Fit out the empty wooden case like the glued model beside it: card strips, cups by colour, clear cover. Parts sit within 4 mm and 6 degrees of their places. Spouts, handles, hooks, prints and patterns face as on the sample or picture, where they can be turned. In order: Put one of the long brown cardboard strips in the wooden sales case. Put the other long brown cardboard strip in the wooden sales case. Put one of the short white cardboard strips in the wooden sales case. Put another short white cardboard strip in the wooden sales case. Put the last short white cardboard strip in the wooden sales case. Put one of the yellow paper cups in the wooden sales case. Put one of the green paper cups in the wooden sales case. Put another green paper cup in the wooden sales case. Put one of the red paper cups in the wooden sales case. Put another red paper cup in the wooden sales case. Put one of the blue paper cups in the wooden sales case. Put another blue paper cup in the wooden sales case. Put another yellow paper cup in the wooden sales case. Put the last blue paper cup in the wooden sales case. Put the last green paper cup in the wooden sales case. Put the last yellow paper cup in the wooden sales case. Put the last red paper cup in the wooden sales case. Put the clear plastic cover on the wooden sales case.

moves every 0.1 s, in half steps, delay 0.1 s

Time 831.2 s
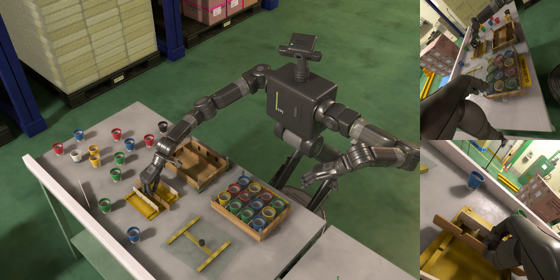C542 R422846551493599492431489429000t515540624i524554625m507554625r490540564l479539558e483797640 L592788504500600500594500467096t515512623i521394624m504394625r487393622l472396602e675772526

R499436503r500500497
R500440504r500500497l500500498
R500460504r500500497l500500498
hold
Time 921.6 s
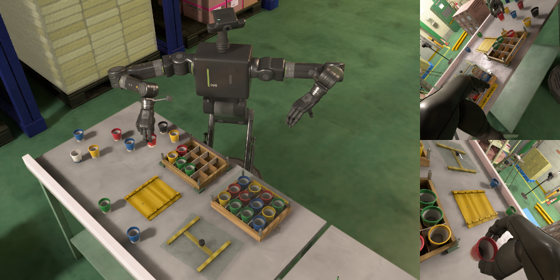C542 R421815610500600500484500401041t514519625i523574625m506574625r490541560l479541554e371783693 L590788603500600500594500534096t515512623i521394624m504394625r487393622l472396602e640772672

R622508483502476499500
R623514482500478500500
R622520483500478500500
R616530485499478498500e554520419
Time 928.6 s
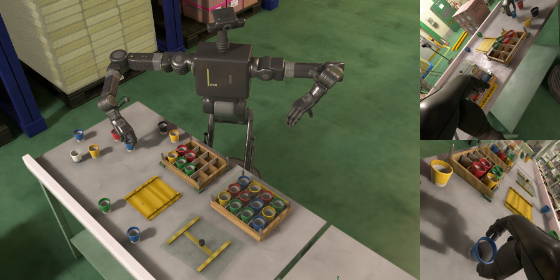C542 R384840633500600501571501430051t515513625i523580626m506578626r490540566l478539560e369777722 L589788604501600500594500534096t515512623i521394624m504394625r487393622l472396602e640772672

Rt500504500i500494500m500494500
R502496499t500499500i500494500m500499500
R507478497500504500500i500497499m500500499
R520456491500508500500t500506499m500497499r500500499l501500499
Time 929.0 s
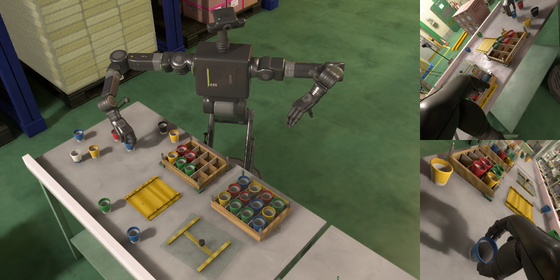C542 R384841633500600501571501430045t515514625i523574626m506574626r490540566l478539560e369778722 L589788604501600500594500534096t515512623i521394624m504394625r487393622l472396602e640772672

R551440477500514500500t500508499m500496499r500500497l501500497
R583440465500518500500i500499500
R606446453500522500500i500498500r500500497l500500497
R611454450500522500500r500500497
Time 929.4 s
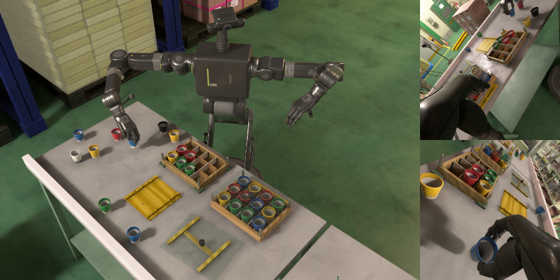C542 R393832629500600501566501425043t515516624i524574625m506573625r490540564l479539557e369777722 L589788604501600500594500534096t515512623i521394624m504394625r487393622l472396602e640772672

R617462448499524498500r500501498l500501498e497520434
R616468450499524498500
R617470448499524498500
R616472450500522500500t501505500r500501499
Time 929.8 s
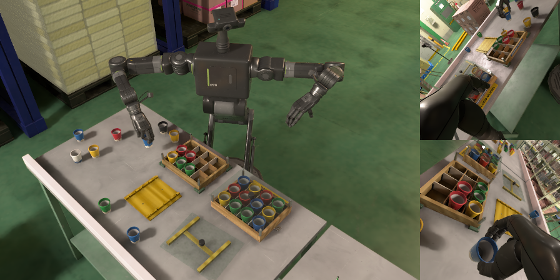C542 R414825620500600500554500416042t515516624i524573625m506573625r490540561l478540555e369781710 L590788604501600500594500534096t515512623i521394624m504394625r487393622l472396602e640772672

R618474450500524500500
R618476450500524500500
R617480448499524498500
R620484449499522498500e559508366
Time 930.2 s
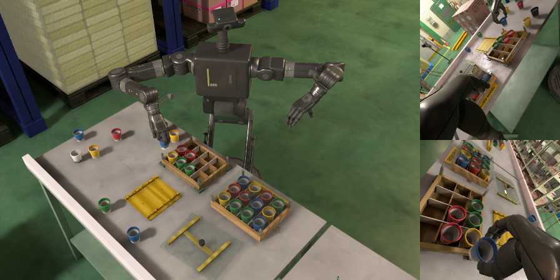C542 R435820611499600500541501409042t516516625i524573625m506573625r490541560l478540555e373786689 L590788603501600500594500534096t515512623i521394624m504394625r487393622l472396602e640772672

R620490449500524500500e570504368
R618498450500524500500e582502374
R614514451500524500500
R605530455497522499500
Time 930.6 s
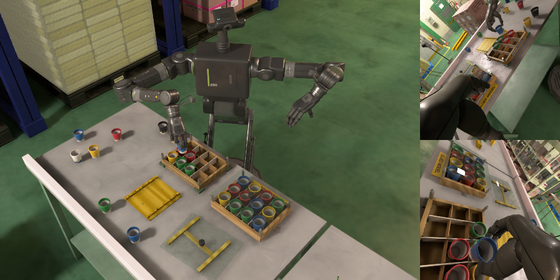C542 R458818601500600501527501404041t516517625i524573625m506573625r490541560l478540555e385787664 L590788603501600500594500534096t515512623i521394624m504394625r487393622l472396602e640772672

R576544468500518500500
R543548483500514500500
R513534494
hold
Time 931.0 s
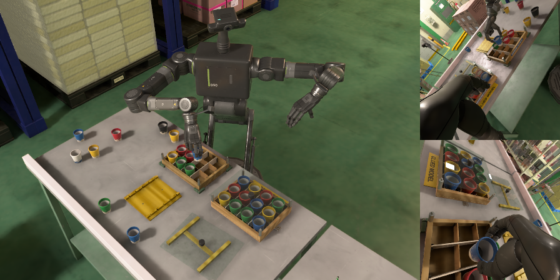C542 R474825594499600501515501401041t516517625i524573625m506573625r490541560l478540555e398791650 L590788603500600500594500534096t515512623i521394624m504394625r487393622l472396602e640772672

hold
R499498503
hold
hold
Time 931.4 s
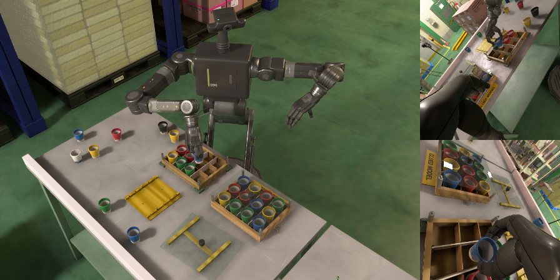C542 R474827594500600501514501401041t516517625i524573625m506572625r490541560l478540555e399792650 L590788603500600500594500534096t515512623i521394624m504394625r487393622l472396602e640772672

hold
R497498503
hold
R497498503
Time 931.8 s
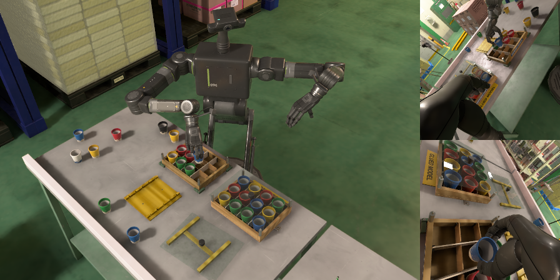C542 R474827594500600501514501401041t516517625i524573625m506572625r490541560l478540555e399792650 L590788603500600500594500534096t515512623i521394624m504394625r487393622l472396602e640772672

hold
Rt499504499m500496499
hold
R498510501
R497530499
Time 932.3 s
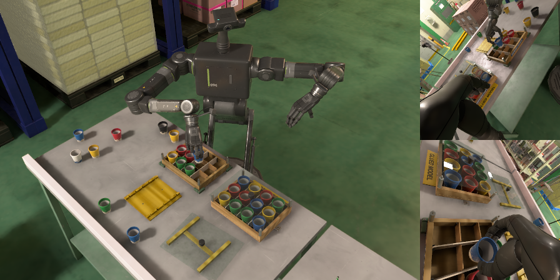C542 R474827594500600501514501401041t515517624i524573625m506572625r490541560l478540555e399792650 L590788603500600500594500534096t515512623i521394624m504394625r487393622l472396602e640772672

R497548499
R497552499
R498546501t500502500i500499500m500498500
R498534501t501500500i500501500m500500501
